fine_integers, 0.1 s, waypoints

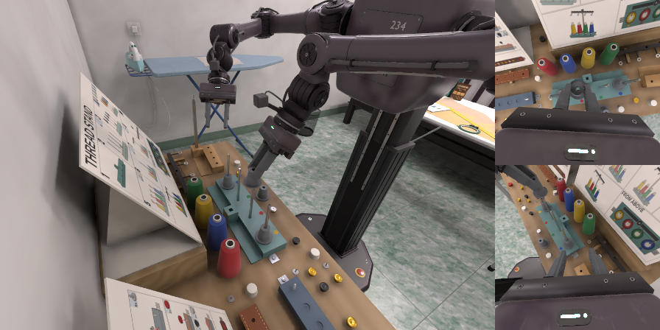R 514 -190 196, 31 59 -74, 89 -46 0, 43. L 516 58 195, 51 -4 -86, -25 -96 -11, 25. Base. Camera 766 429 539, -42 -69 -60, -88 48 7
51351,-18956,19644,-22456,-13713,-8613,4330,51648,5753,19499,-29651,4262,-8176,2493,0,0,0

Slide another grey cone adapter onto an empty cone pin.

51388,-18936,19625,-22421,-13785,-8558,4330,51422,5848,18709,-29634,4238,-8329,1509,31,18,-4
